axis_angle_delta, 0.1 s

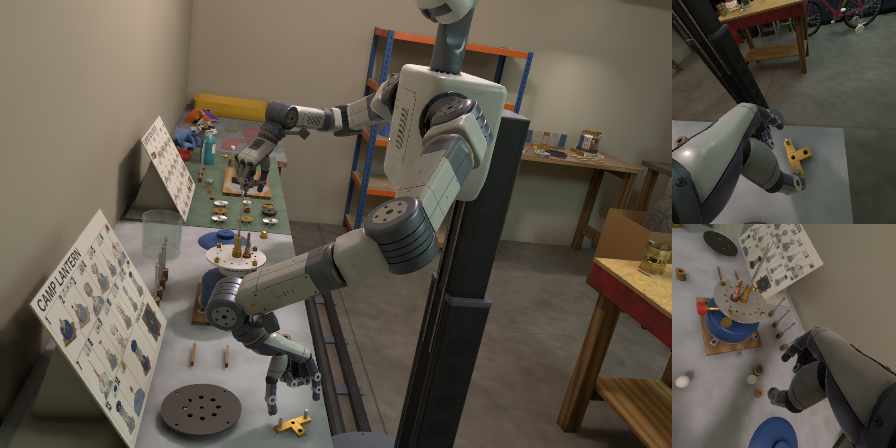R 445 -214 1063, 0 1 -100, 71 71 0, 28, tips 15 17 124, 15 77 125, 6 43 74, -10 40 66, -22 39 60. L 357 441 874, -18 33 -93, 88 48 0, 53, tips 15 0 124, 15 -93 125, 6 -43 74, -10 -40 66, -22 -39 59. Base. Camera 513 1325 1538, -19 -92 -33, -98 14 15

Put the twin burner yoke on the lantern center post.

right position: 0.0 0.0 0.0; rotation: -0.49 -0.08 -0.87 0.1; gripper: 2.7; thumb: 0.0 0.0 0.0; middle: 0.0 0.0 0.0; ring: 0.0 0.0 -0.1; little: 0.0 0.0 0.0
left position: 0.0 0.0 -0.1; gripper: 5.3; thumb: 0.0 0.0 0.0; index: 0.0 0.0 0.0; middle: 0.0 0.0 0.0; ring: 0.0 0.0 0.0; little: 0.1 0.0 0.0
base: 0.0 0.0 0.0
